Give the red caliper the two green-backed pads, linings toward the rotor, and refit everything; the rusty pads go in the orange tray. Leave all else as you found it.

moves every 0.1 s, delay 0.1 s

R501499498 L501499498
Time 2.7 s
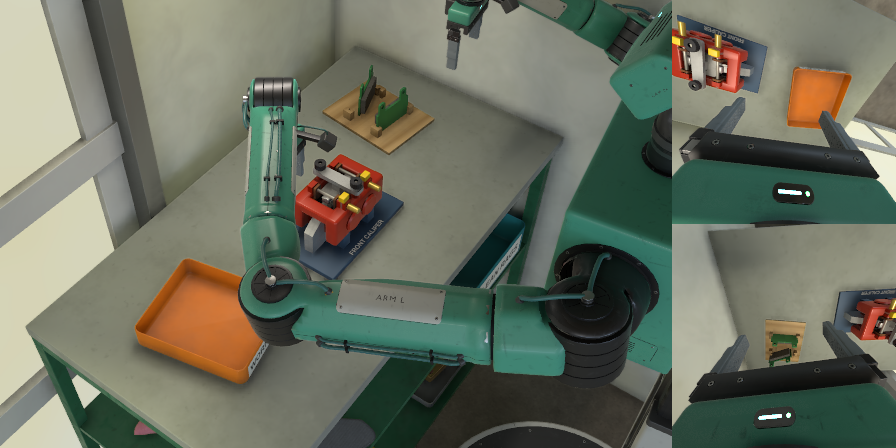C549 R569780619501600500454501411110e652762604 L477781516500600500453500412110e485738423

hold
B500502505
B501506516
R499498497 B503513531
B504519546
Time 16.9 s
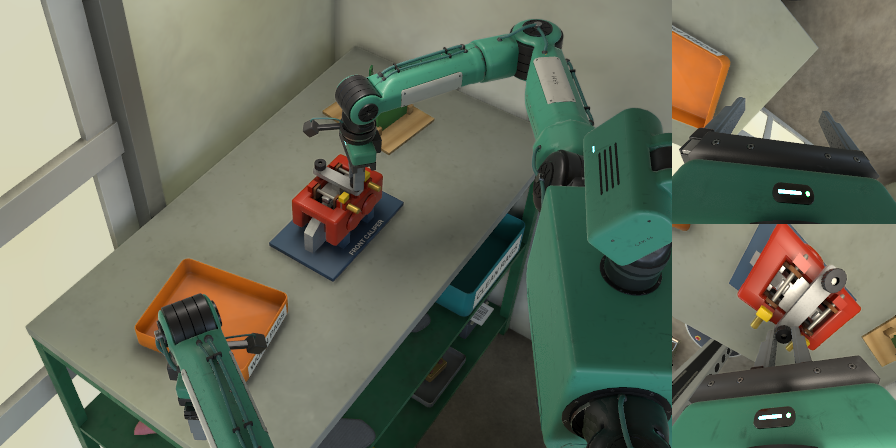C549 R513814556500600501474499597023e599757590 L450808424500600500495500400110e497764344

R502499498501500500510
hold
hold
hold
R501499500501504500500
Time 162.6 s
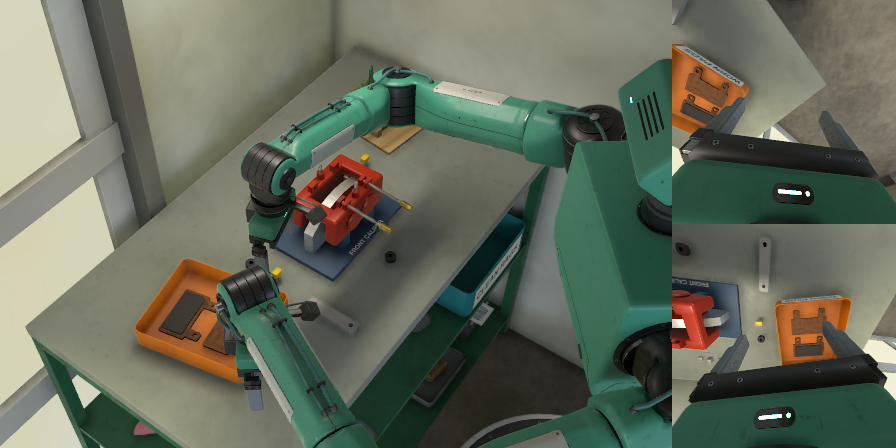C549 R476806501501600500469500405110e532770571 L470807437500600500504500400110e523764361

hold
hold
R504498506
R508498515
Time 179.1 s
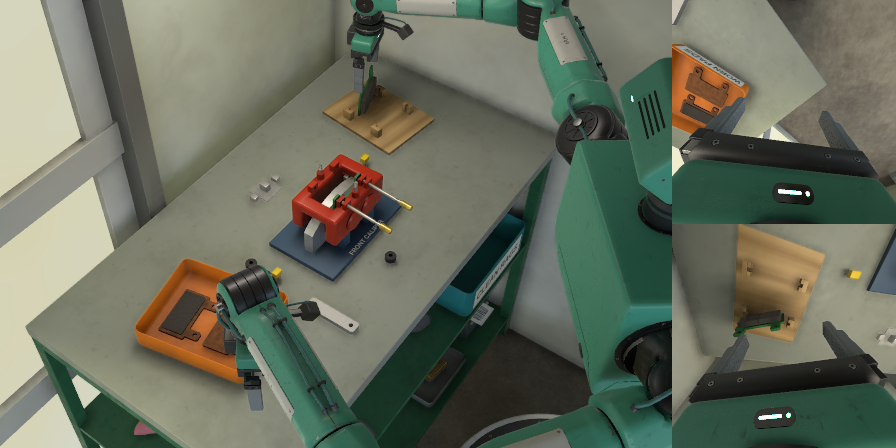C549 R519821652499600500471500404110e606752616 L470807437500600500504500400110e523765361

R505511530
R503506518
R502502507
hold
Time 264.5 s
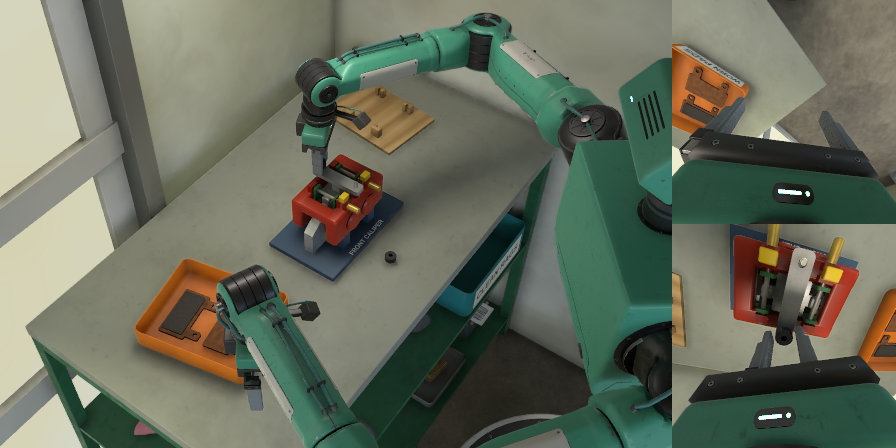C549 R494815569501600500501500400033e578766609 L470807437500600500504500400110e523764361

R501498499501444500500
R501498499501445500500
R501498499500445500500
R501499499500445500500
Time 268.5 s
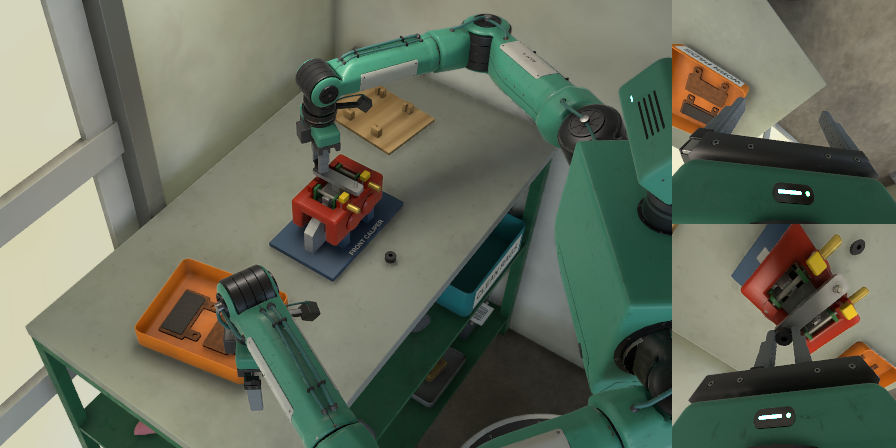C549 R494815569501600501527500404023e578766609 L470807437500600500504500400110e523764361

R500499499500556501500
R500499499500555501500
R500499499500555501500
R501499499500555500500
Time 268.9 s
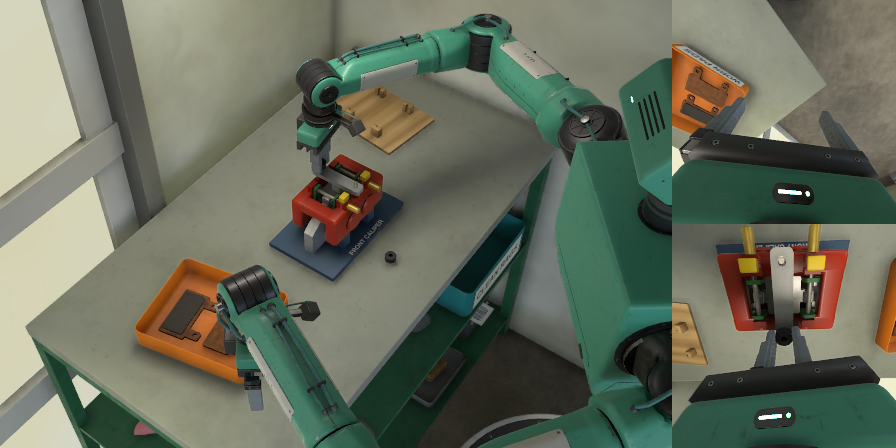C549 R494815569501600500446501416023e578766609 L470807437500600500504500400110e523764361

R501499499500555500500
R501499499500555501500
R501499499500556501500e498500499
R501499499500556500500
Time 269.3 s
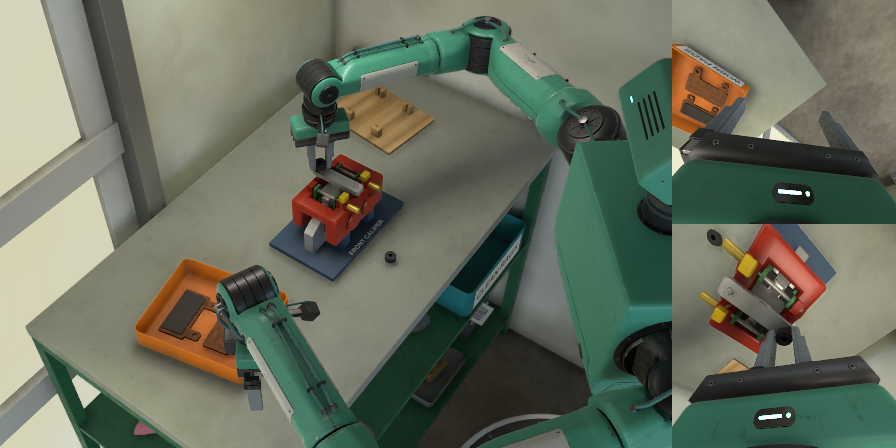C549 R494815569501600500401501483023e578767608 L470807437500600500504500400110e523764361

R501499499500555500500
R501499499500555500500
R501499499500551501500
R501499499500532501500
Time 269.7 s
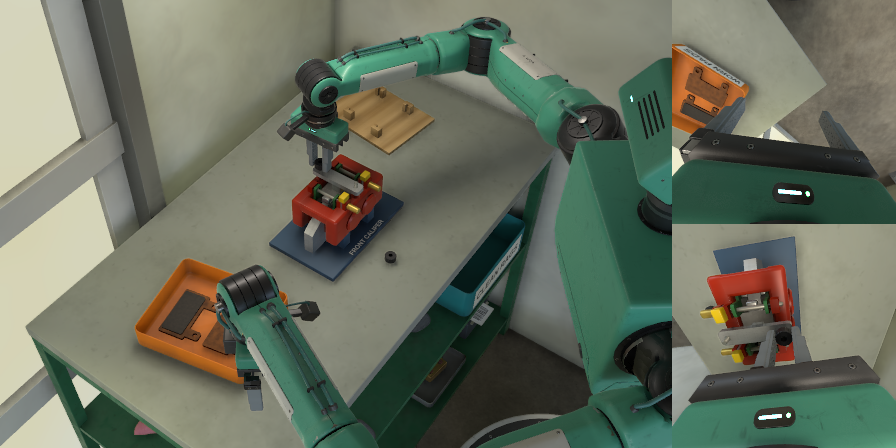C549 R494815569500600500427500568023e578768608 L470807437500600500504500400110e523764361

R501499499500512500500
hold
hold
R502499499500499500510
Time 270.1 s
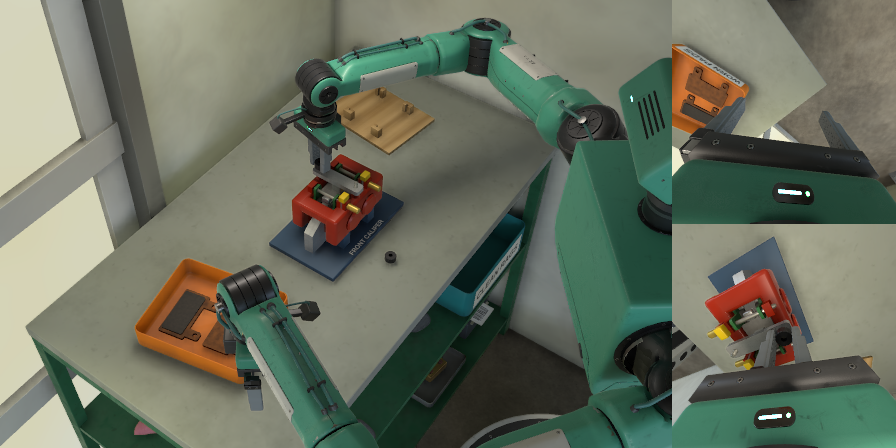C549 R494815569501600500434500575023e578768608 L470807437500600500504500400110e523764361

hold
hold
hold
R501498499500496500500
R501498499500477500500
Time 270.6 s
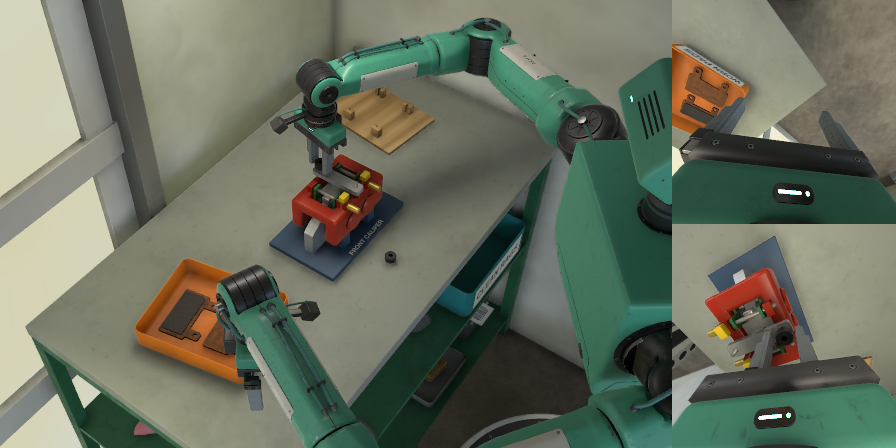C549 R494816569501600500434500575033e578768608 L470807437500600500504500400110e523764361

R501498499501457500500e496497499
R501499499501447500500
R501498499500445500500
R501499500500445500500
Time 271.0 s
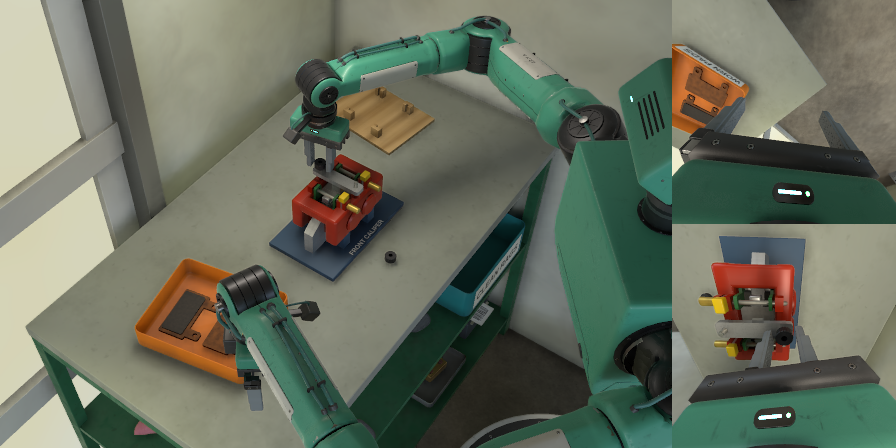C549 R494815569501600501402500520033e577767608 L470807437500600500504500400110e523764361

R501499500500445500500
R501499499500444500500
R501498499500444500500
R501498499500445500500e496496499
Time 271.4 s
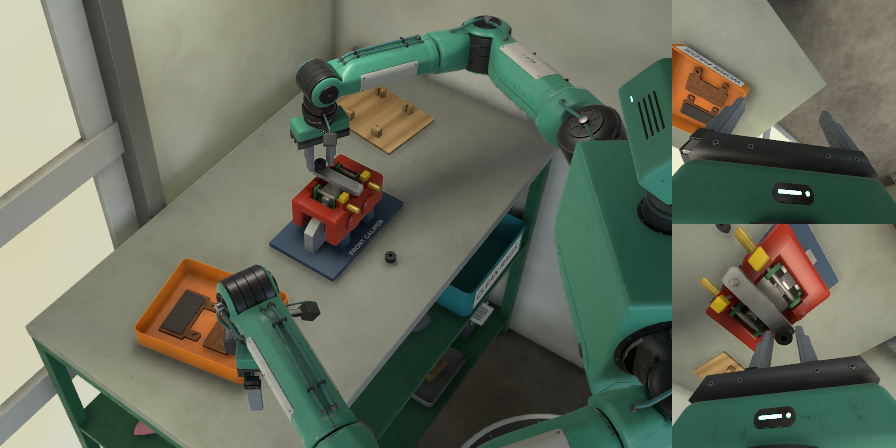C549 R494815569500600500420500440033e578767608 L470807437500600500504500400110e523764361

R501498499501445500500
R501498499501445500500
R501499499500445500500
R501499499500445500500
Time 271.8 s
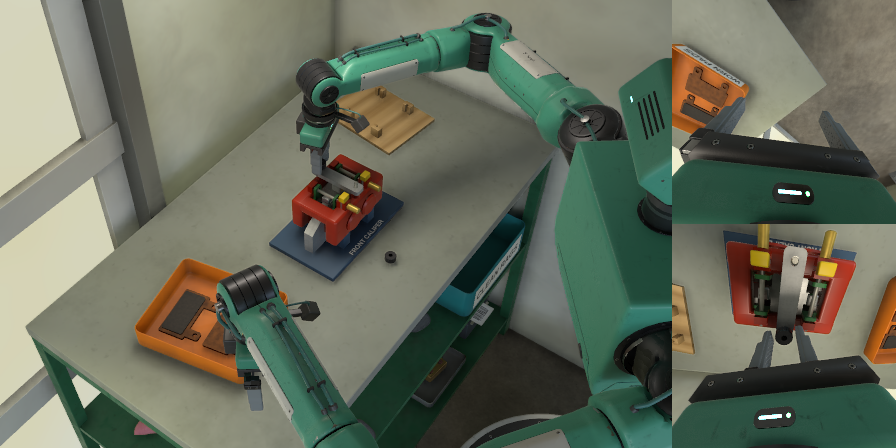C549 R494815569500600501490501400033e578766609 L470807437500600500504500400110e523764361

R501498499501445500500
R501498499501444500500
R501499499500444500500
R501499499500445500500
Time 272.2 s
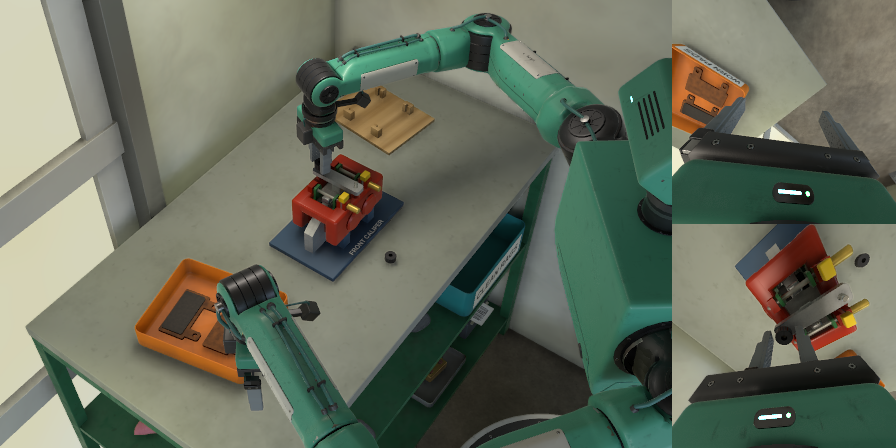C549 R494815569500600501568500427033e578766609 L470807437500600500504500400110e523764361

R501498499501445500500e496496499
R501498499501445500500
R501498499500445500500
R502499499500445500500
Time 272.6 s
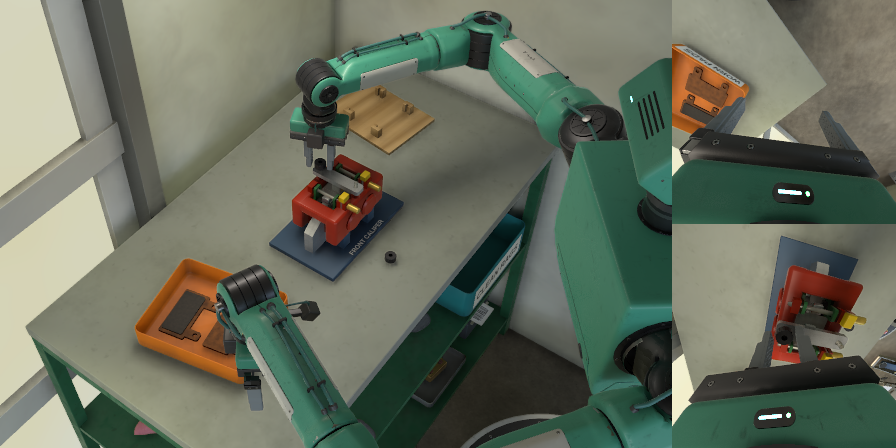C549 R494815569500600501600500490033e578765609 L470807437500600500504500400110e523764361

R502499499500445500500
R501499499501445500500
R501498499501444500500
R501498499500444500500
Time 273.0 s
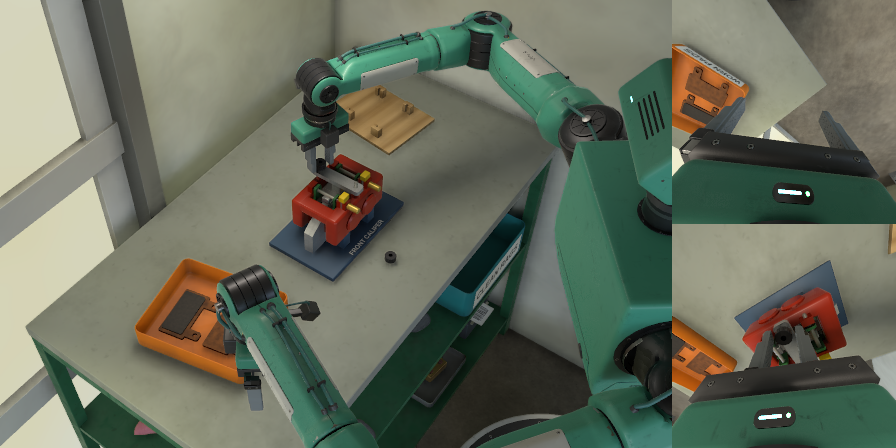C549 R494815569500600501567499575033e578765609 L470807437500600500504500400110e523764361

R501498499500445500500
R501499499500445500500e497498499
R501499499500448500500
R501498499500468500500
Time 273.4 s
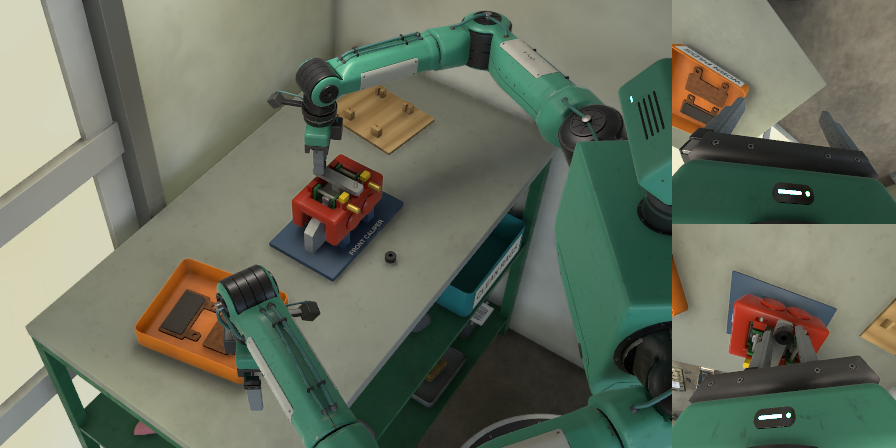C549 R494815569500600500499500600033e578764609 L470807437500600500504500400110e523764361

R501499499500489500500
R501499499
R502499499500500500467
hold
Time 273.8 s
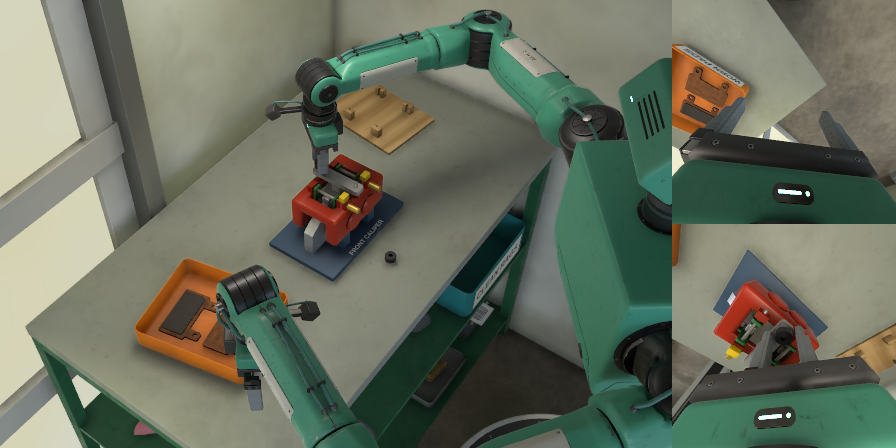C549 R494815569500600500471500596033e578764609 L470807437500600500504500400110e523764361

hold
hold
R501498499501504500500
R501499499500523500500
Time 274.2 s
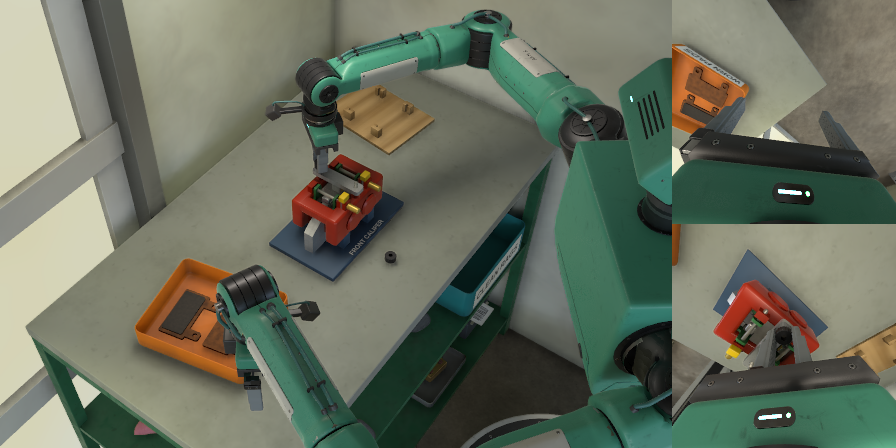C549 R494815569501600500472500596023e578764609 L470807437500600500504500400110e523764361

R501499499500544501500
R501499499500554501500
R501499499500555500500
R501499499500555500500e497499499
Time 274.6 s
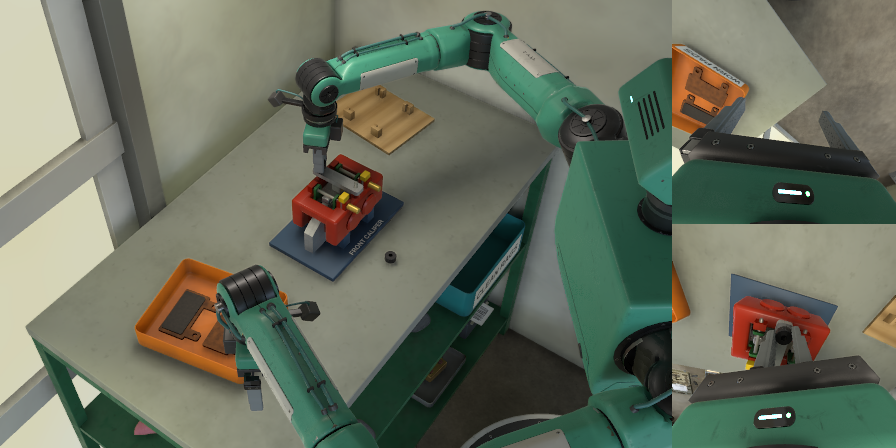C549 R494815569501600500536499593023e578765609 L470807437500600500504500400110e523764361

R501499499500555501500
R501499499500555501500
R501499499500555501500
R501499499500555501500
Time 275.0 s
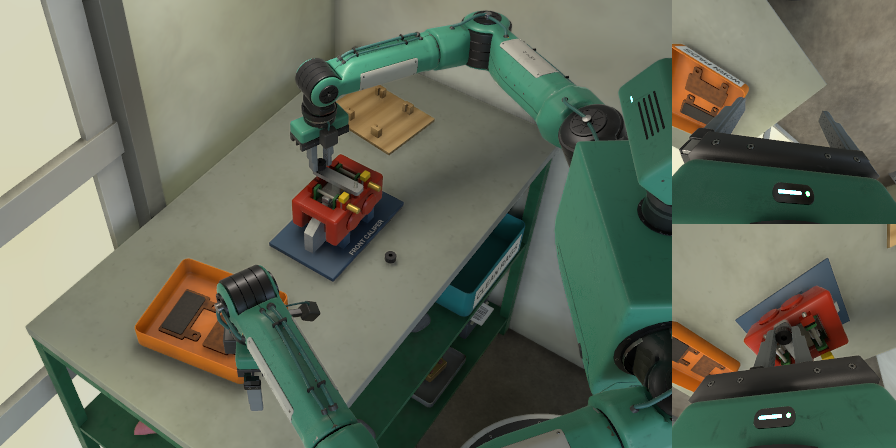C549 R494815569501600501589499546023e578765609 L470807437500600500504500400110e523764361

R501499499500556501500
R501499499500556501500
R501499499500555501500e498501499
R501499499500555501500
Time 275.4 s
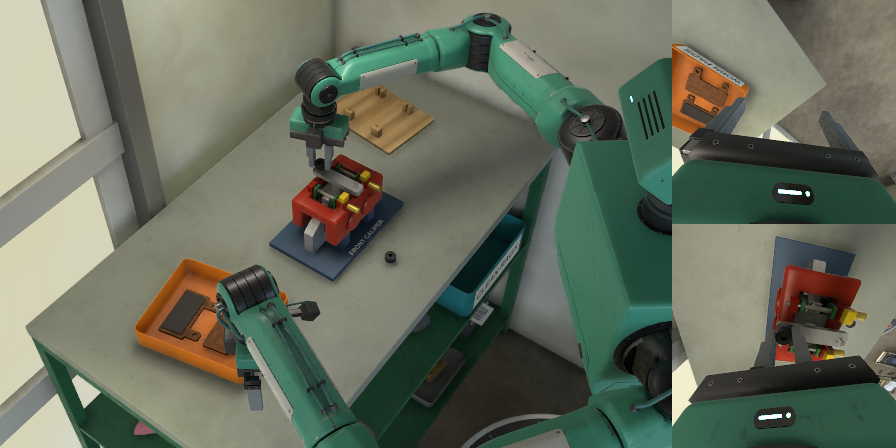C549 R494815569501600500589499455023e577766609 L470807437500600500504500400110e523764361

R501499499500555501500
R501499499500555501500
R501499499500555501500e498501499
R501499499500556501500
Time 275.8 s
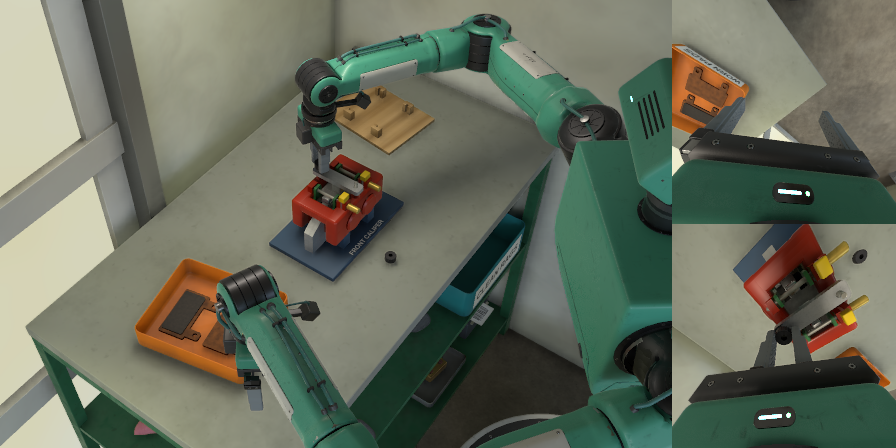C549 R494815569501600500527500404023e578766609 L470807437500600500504500400110e523764361

R501499499501555501500
R501499499501555501500
R501499499500555500500e497499499
R501499499500556500500
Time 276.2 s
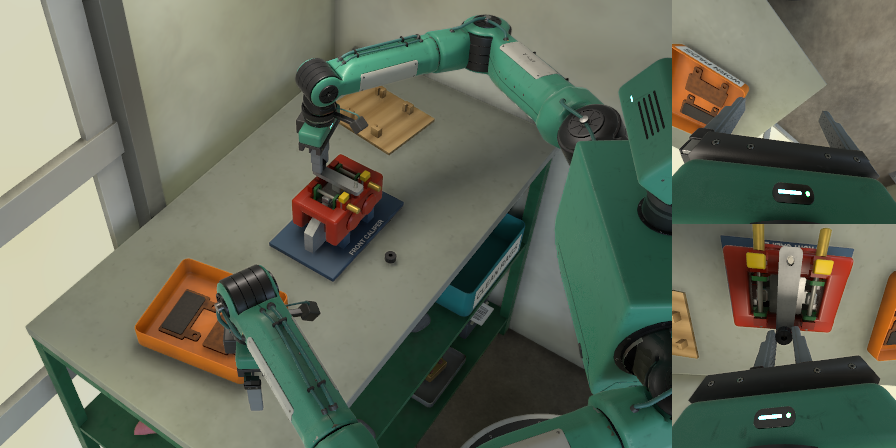C549 R494815569501600500447500415023e578766609 L470807437500600500504500400110e523764361

R501499499500556500500
R501499499500555500500
R501499499500555500500
R501499499500555500500
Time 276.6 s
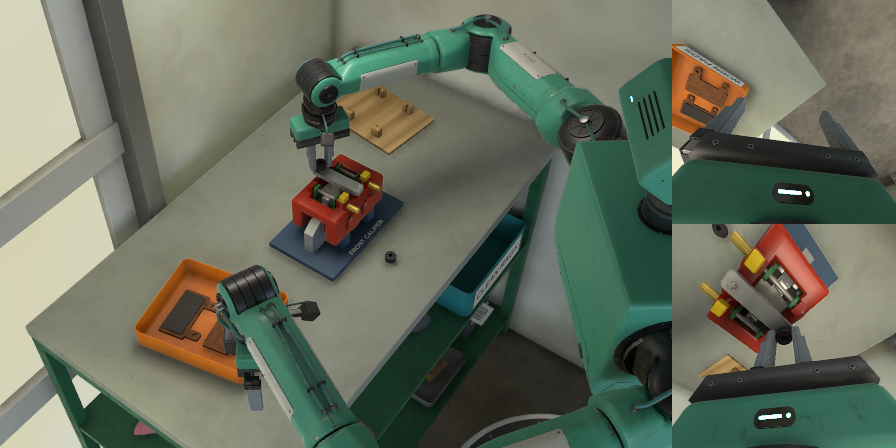C549 R494815569501600500401501483023e578767608 L470807437500600500504500400110e523764361

R501499499500555500500
R501499499500555500500
R501499499500552500500e498501499
R501499499500533500500
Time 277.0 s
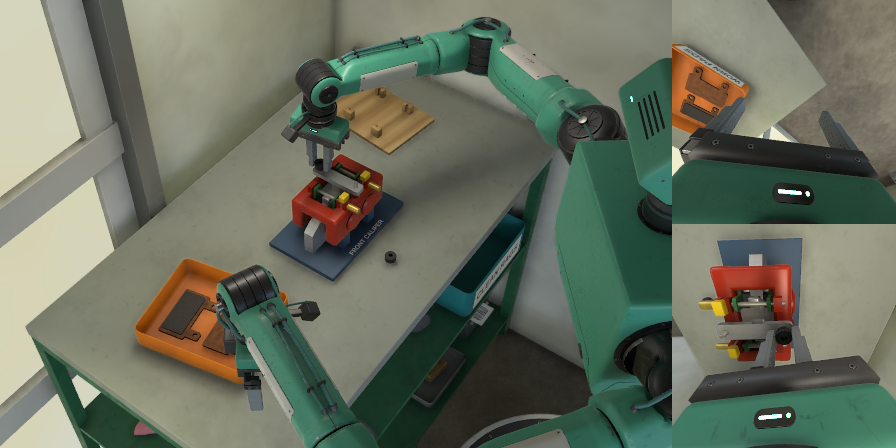C549 R494815569501600500415500553023e578768608 L470807437500600500504500400110e523764361

hold
hold
hold
R501499499500500500510
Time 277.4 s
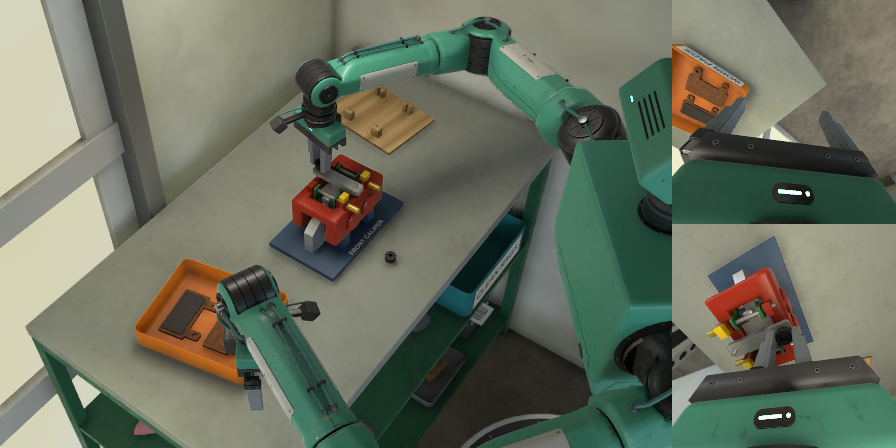C549 R494815569501600500434500575023e578768608 L470807437500600500504500400110e523764361

hold
hold
hold
R501498499500487500500
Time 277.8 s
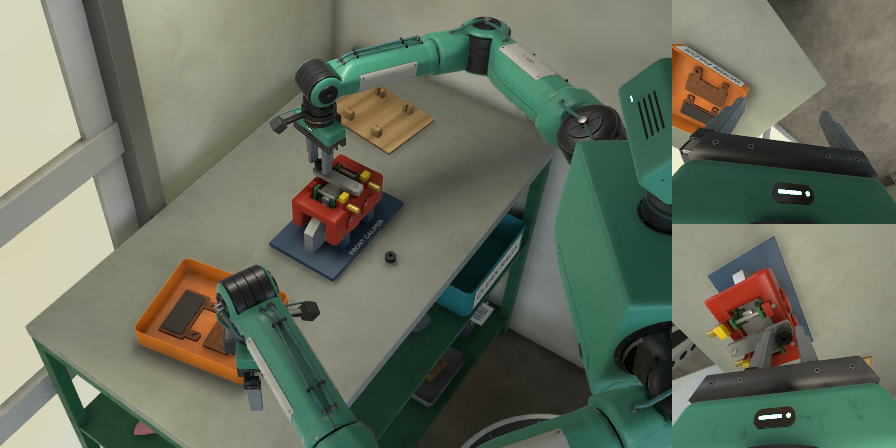C549 R494815569501600500434500575033e578768608 L470807437500600500504500400110e523764361

R501498499500465500500
R501499499500450501500
R501499499500446501500
R502498499501445500500
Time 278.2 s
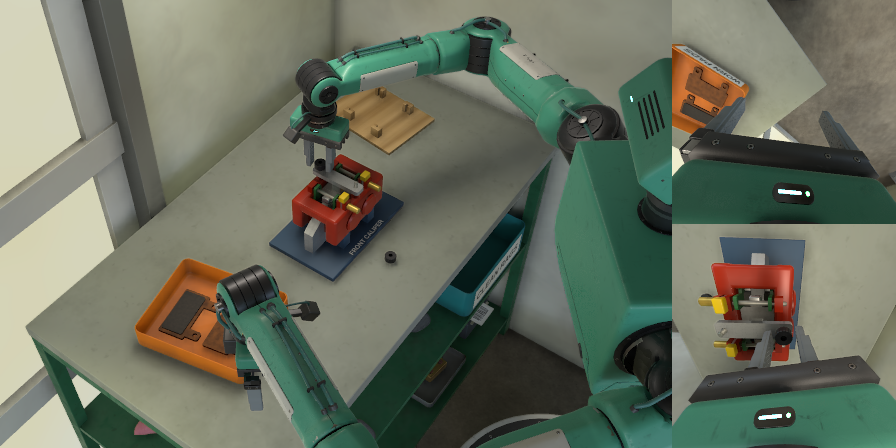C549 R494816569500600500404500529033e578768608 L470807437500600500504500400110e523764361

R502498499501445500500e496496499
R501499499500444500500
R501498499500445500500
R501499499501445500500
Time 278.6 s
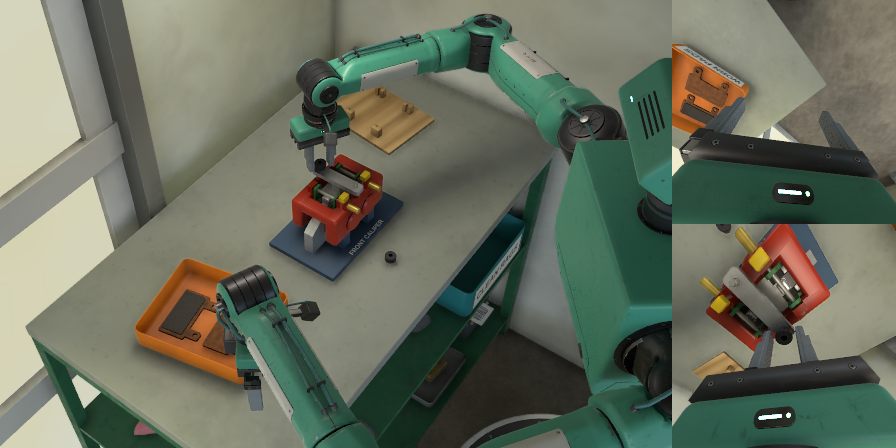C549 R494815569500600500420500440033e578766609 L470807437500600500504500400110e523764361

R501499499501445500500
R501499499500445499500
R501498499500445499500
R501498499500444500500
